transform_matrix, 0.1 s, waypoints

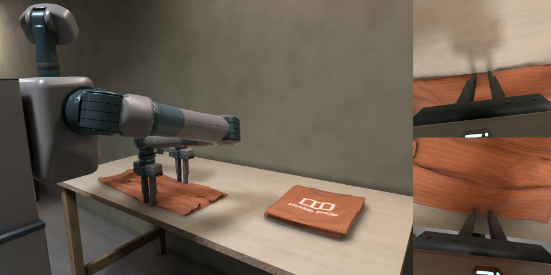R 385 -18 15, 1 1 -100, -1 -100 -1, 33. L 648 45 16, 0 0 -100, -2 -100 0, 34. Base. Camera -356 -938 503, 76 62 -19, 63 -78 -3
right matrix: 1.000 -0.008 0.006 0.385 -0.008 -1.000 0.006 -0.018 0.006 -0.006 -1.000 0.015; gripper: 0.033
left matrix: 1.000 -0.022 0.000 0.648 -0.022 -1.000 0.003 0.045 0.000 -0.003 -1.000 0.016; gripper: 0.034
base: 0.000 0.000 0.000

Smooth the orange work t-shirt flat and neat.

right matrix: 1.000 -0.009 0.007 0.386 -0.009 -1.000 0.006 -0.018 0.007 -0.006 -1.000 0.013
left matrix: 1.000 -0.022 0.000 0.647 -0.022 -1.000 0.002 0.045 -0.001 -0.002 -1.000 0.014
base: 0.000 -0.001 0.000
